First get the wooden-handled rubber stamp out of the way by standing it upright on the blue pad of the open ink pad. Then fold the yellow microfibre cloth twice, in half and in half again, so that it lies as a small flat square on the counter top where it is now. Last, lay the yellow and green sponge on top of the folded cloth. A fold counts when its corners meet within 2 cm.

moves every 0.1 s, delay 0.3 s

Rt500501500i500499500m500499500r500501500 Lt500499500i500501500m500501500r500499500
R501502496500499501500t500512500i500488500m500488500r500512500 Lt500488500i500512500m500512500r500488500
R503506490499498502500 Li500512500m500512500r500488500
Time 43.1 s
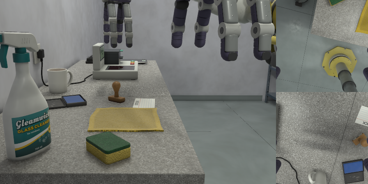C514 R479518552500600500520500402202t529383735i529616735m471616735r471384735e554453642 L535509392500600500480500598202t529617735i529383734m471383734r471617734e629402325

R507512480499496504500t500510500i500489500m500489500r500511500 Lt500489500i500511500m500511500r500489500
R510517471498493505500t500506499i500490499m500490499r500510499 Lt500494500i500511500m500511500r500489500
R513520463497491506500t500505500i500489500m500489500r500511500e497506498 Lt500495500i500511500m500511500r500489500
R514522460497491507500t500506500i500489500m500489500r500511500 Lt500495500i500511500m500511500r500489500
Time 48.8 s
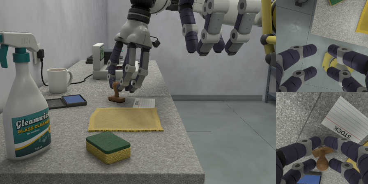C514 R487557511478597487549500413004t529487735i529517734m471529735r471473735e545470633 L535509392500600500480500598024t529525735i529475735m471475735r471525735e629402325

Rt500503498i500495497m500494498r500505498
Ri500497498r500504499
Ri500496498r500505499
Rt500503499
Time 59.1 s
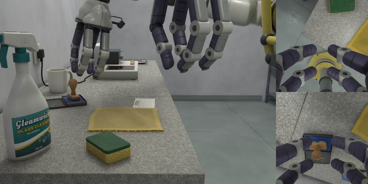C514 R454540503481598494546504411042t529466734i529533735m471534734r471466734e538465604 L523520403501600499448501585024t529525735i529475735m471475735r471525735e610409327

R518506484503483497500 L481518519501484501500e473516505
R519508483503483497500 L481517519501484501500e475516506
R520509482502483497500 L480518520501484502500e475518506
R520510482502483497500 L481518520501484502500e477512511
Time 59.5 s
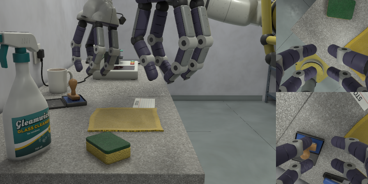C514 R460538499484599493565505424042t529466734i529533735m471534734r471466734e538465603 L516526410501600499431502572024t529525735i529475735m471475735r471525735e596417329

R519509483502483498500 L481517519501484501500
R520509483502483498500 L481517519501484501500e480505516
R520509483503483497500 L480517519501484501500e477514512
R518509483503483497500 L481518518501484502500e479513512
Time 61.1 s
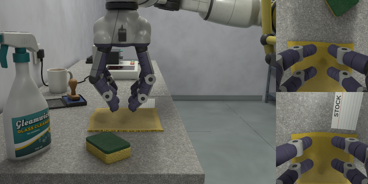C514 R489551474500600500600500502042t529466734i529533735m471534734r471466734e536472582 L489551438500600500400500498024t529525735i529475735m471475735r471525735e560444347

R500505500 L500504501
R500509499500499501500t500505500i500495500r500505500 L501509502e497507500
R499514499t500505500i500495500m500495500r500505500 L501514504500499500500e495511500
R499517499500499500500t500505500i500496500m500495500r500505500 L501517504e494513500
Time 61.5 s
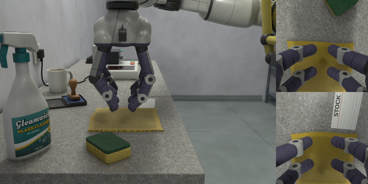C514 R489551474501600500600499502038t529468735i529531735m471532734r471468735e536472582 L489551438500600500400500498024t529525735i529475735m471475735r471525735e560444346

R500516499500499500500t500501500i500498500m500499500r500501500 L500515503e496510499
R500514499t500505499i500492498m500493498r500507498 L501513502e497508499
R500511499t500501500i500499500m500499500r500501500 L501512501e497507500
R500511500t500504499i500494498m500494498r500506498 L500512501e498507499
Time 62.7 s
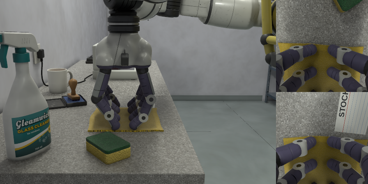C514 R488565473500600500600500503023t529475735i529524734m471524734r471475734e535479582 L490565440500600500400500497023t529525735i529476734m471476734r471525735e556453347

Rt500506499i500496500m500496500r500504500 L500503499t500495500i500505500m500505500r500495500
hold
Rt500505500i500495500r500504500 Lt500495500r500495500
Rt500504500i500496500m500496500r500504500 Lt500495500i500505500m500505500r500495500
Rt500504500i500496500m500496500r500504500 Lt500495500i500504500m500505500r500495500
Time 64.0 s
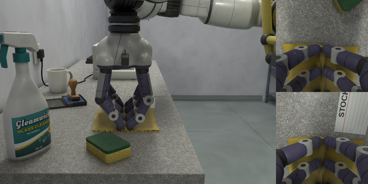C514 R489565474500600500600500503002t529487736i529515735m471514735r471485735e535479582 L490565440500600500400500497001t529512735i529485735m471487735r471512735e557453346

R500504500t500504498i500496498m500498499r500503498 Lt500487495i500516493m500515493r500484492
Rt500514494i500483493m500485492r500516492 L500504499t500478490i500528486m500527485r500472485
R500503500t500522490i500471486m500473486r500529485 L500503499t500473487i500537481m500535481r500464480
Rt500528487i500463481m500465481r500536481
Rt500527487 Lt500474487r500467482
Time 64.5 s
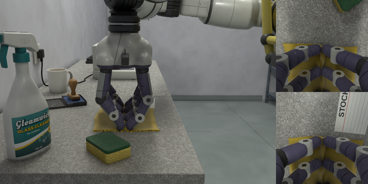C514 R488565473500600500600500503002t529487735i529515735m471512735r471487736e535479582 L490565440500600500400500497000t529511735i529486735m471489735r471509735e557453346

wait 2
R498494501500500503500 L498495500500500503500
R496485500499500507500 L496485500499500507500
R493471500499500512500 L493472499499500512500
R490462500499500515500e505469511 L490463500499500515500e517477490
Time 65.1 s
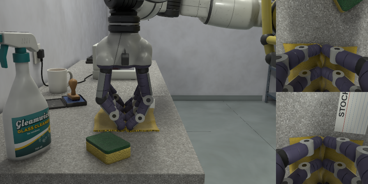C514 R488565473499600500600501503000t530489735i529515735m471512734r471488735e535479582 L490565440499600500400499497000t529510735i529486735m471490734r471509734e557453346

R482460500500499517500e506466509 L482461499499500517500e516479491
R476465499500499517500e506472505 L476465499499500518500e513482494
R471470499499500517500e505478504 L470469499499500517500e511485496
R471472499499500516500e505482503 L471473499499500516500e508488498
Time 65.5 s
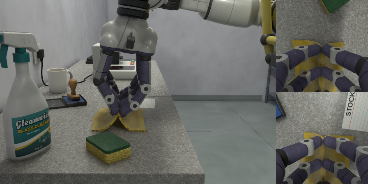C514 R484553473481598499598519503000t530489735i529515735m471512734r471488735e536471586 L485553440481598499402481497000t529510735i529486735m471490734r471509734e562445344

R477478499499500513500e504485503 L477479499499500513500
R483485500500500509500e503490503 L484485499500500509500
R491493500500500505500 L492494499500500505500
L497498499
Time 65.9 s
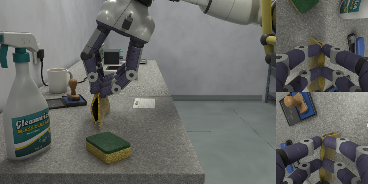C514 R471540473459591498591541504000t530489735i529515735m471512734r471488735e538461588 L473540439459591498409459497000t529511735i529486735m471490734r471509734e566439342

hold
hold
hold
hold
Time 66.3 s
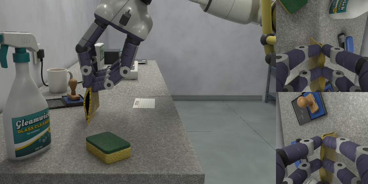C514 R468537473453588498588547504000t530489735i529515735m471512734r471488735e539458588 L469537439454589498412453497000t529511735i529486735m471490734r471509734e567437342

hold
hold
hold
hold
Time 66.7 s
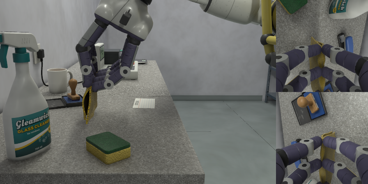C514 R468537473453588498588547504000t530489735i529515735m471512734r471488735e539458588 L469537439453588498412453497000t529511735i529486735m471490734r471509734e567437342

hold
hold
hold
hold
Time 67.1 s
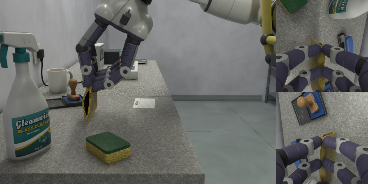C514 R468537473453588498588547504000t530489735i529515735m471512734r471488735e539458588 L469537439453588498412453497000t529511735i529486735m471490734r471509734e567437342

hold
R507505501 L506504500
R514510501 L514509501
R523515501 L523515501
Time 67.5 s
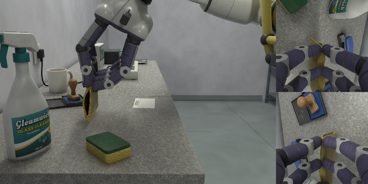C514 R468537473453588498588547504000t530489735i529515735m471512734r471488735e539458588 L469537439453588498412453497000t529511735i529486735m471490734r471509734e567437342

R528517501 L528518501e504504492
R531520501500500500500 L530520501500499500500e503505492
R531521501 L531521502e502504493
R531521502 L531521502e502502494
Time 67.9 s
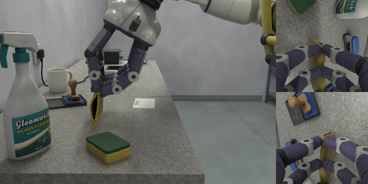C514 R475541473453588498588547504000t530489735i529515735m471511734r471488735e539459590 L476541439453588498412453497000t529511735i529486735m471490734r471509734e568437340

R531521502 L531521501e501504495
R530521501 L530521501e500505496
R527520501 L527521501
R526521501 L526521501
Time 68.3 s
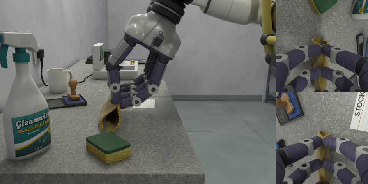C514 R488550474452588498588548503000t530489735i529515735m471511734r471488735e538461592 L489550440452588498412452496000t529511735i529486735m471490734r471509734e569439337

R523520501 L523519501
R518516501e499503497 L519516501
R514512501 L514513501
R508506501 L508507500
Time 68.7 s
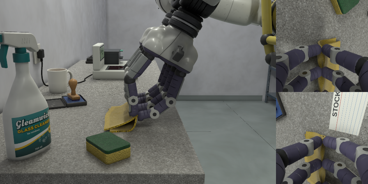C514 R500559474452588498588548503000t530489735i529515735m471511734r471488735e537464592 L501558440452588498412452496000t529511735i529486735m471490734r471509734e569441336

hold
hold
L500500500
Rt500525487m500467482 Lt500475486i500535481m500533482
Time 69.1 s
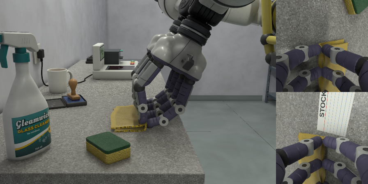C514 R505563474452588498588548503000t530489735i529515735m471511734r471488735e537465591 L506563440452588498412452496000t529511735i529486735m471490734r471509734e568442337

Rt500514492i500476488m500479489r500522488 Lt500486491i500523488m500520489r500480489
Rt500493497i500500496m500503497r500498496 Lt500507497i500499496m500496497r500505497
R500500500t500479499i500517499m500520500r500480499 Lt500521499i500481500m500479500r500523500
Rt500478500i500521501m500523501r500477501 Lt500523500i500477501m500477501r500525501
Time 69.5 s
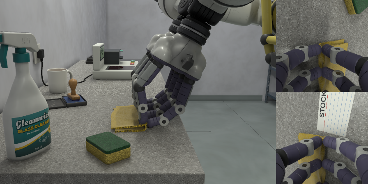C514 R504563474453588498588547504000t530489735i529515735m471512734r471488735e537465591 L506563440453588498412453496000t529511735i529486735m471490734r471509734e568442336

Rt500481502i500521503m500522503r500478503 Lt500518502i500479503
Rt500494501i500509501m500509501r500491501 Lt500506501i500492501m500491501r500509501
Ri500502500m500502500r500499500
Rt500502500 Lt500499500
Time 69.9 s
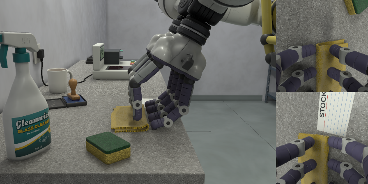C514 R504563474453588498588547504036t530468734i529530734m471530734r471470734e537465591 L506563440453588498412453496036t529532734i529470734m471471734r471529734e568442336

Lt500499500
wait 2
R501499500 L500499500
R504493500 L504492500e504499496
R508484500 L509482500
R510476498500501500500 L514472495501499499500
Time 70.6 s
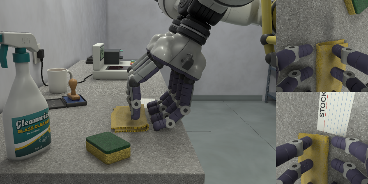C514 R504563474453588498588547504042t530466735i529534734m471534734r471466734e537465591 L506563440453588498412453496042t529534735i529466734m471467734r471534734e568442337

R508474496500503500500 L514466488501496497500
R504482495499507498500 L508467473503491493500e527492477
R499490495497512496500 L501472461504488489500e529500470
R495496494496516495500 L497476454504486487500e528505470
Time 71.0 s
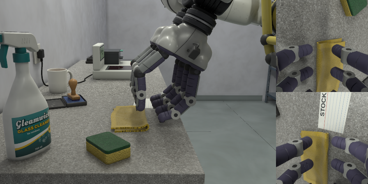C514 R508556474453588498588547503042t530466735i529534734m471534734r471466734e538462592 L510554439453588498412453495042t529534735i529466735m471466734r471534734e572439334

R494497493496518495500 L496475452504485487500e527505473
R494497493497517496500 L498475452504484488500e524506478
R493497493497517496500 L497475452503484489500e522505481
R491498492496517496500 L497476451503485488500e519505484
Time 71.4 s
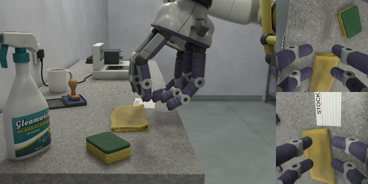C514 R508552472457590501589543487042t530466735i529534734m471534734r471466734e538461588 L511544426465594497408465480042t529534735i529466735m471466734r471534734e584438322

R490498492496517496500 L496477452503485488500e515504488
R491497492496516496500 L497477454502485488500e511503491
R492498493496516496500 L498479457501487489500
R491498493496517496500 L497483466501489492500
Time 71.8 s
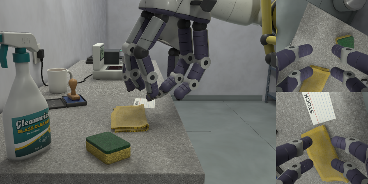C514 R505551469464593506586536462042t530466735i529534734m471534734r471466734e538463582 L511534406482598498410483459042t529534735i529466735m471466734r471534734e595442312

R491498493496517496500 L498489477500492494500
R491497492496517497500e501502489 L499495488
R490498493496517497500e501502490 L499499496
R491498493496516497500e500505491
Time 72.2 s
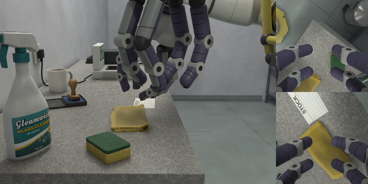C514 R501550466474596509574526438042t530466735i529534734m471534734r471466734e537465576 L511524388498600502419500442042t529534735i529466735m471466734r471534734e600443308

R491498493495517496500e500504493
R491498493495517496500e500504492
R491497493496517496500
R491497492496516497500
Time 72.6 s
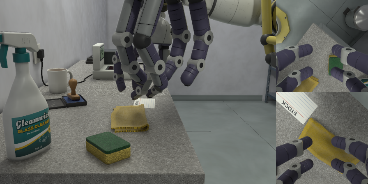C514 R498549463482598509557518420042t530466735i529534734m471534734r471466734e537467571 L511524386500600501420501440042t529534735i529466735m471466734r471534734e600443308

R491498493496516497500
R491499494495517496500
R491498494495517496500
R492498493496516497500
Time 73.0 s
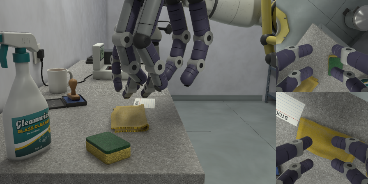C514 R495548460490599507539510408042t530466735i529534734m471534734r471466734e538469567 L511524386500600500420500440042t529534735i529466735m471466734r471534734e600443309

R493498493496514497500
R495499495497511498500e500500498
R495499498498508499500
hold
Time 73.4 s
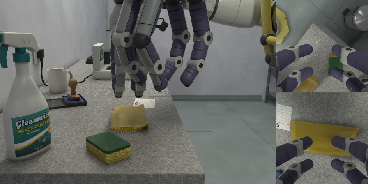C514 R491547457498600502513502401042t530466735i529534734m471534734r471466734e538472564 L511524386500600500420500440042t529534735i529466735m471466734r471534734e600443309

hold
hold
R499500500500500500500
hold
